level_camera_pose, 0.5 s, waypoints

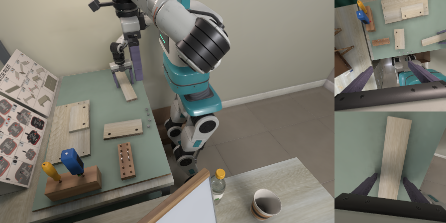R -317 748 1067, 0 100 0, 92 0 39, 94. L -118 332 578, 0 100 0, -25 0 97, 128. Base. Camera 1534, -3 69 72, 100 4 0
R421687517500600500592500539094 L470583394500600500475500597128 B500500500

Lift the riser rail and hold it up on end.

R421687517500600500592500539060
